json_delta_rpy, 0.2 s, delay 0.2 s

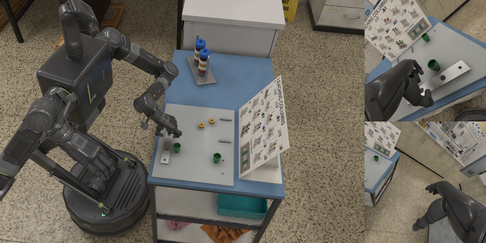R 302 -401 426, 0 0 -100, 100 0 0, 96, tips 15 -12 123, 21 106 124, 4 106 125, -13 107 122, -28 104 102. L 378 46 52, 0 0 -100, -98 -22 0, 29, tips 16 -17 107, 16 -78 107, 6 -44 74, -10 -40 66, -21 -39 60. Base. Camera 708 -855 1283, -18 63 -76, 95 32 3

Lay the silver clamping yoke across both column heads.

{"left": {"position": {"x": -0.4, "y": 0.1, "z": -18.8}, "grip": 0.27, "thumb": {"thumb_x": 0.0, "thumb_y": -2.0, "thumb_z": -0.4}, "index": {"index_x": 0.0, "index_y": 2.6, "index_z": -0.1}}}
